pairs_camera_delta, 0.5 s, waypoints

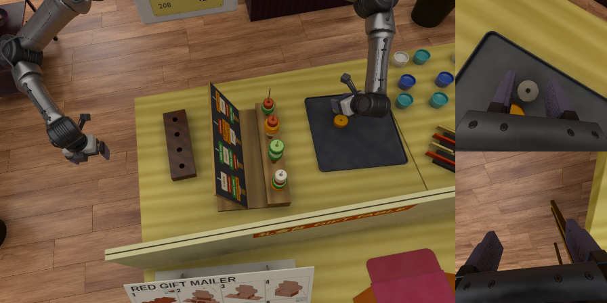R -466 16 1075, 5 41 91, 99 -16 1, 94. L 413 -184 1145, -26 -23 94, 89 -43 14, 44. Base. Camera 1047, -5 -41 -91

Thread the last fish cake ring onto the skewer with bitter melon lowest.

R: position x=+0 y=+0 z=+0 | L: position x=+1 y=+11 z=+27 rotation rx=-0.1 ry=+0.0 rz=+0.0 grip=-5 | base forward=+0 left=+0 turn_left=+0.0
